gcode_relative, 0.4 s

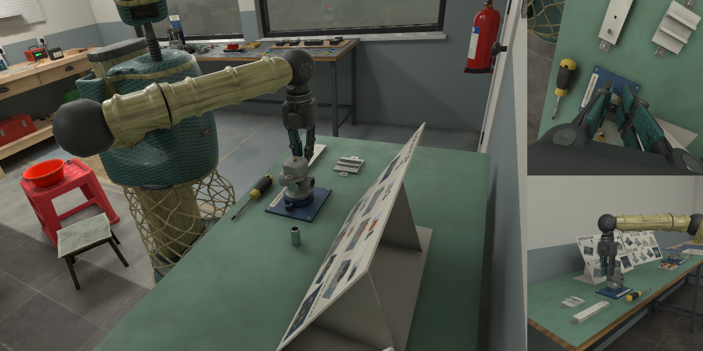R 694 -205 122, 0 0 -100, 100 10 0, 17. Camera 1047 -978 574, -46 73 -51, 88 46 -13

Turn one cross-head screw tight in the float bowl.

G91 G1 X-1.3 Y-0.1 Z-1.8 A0.0 B0.0 C4.8 S1.4
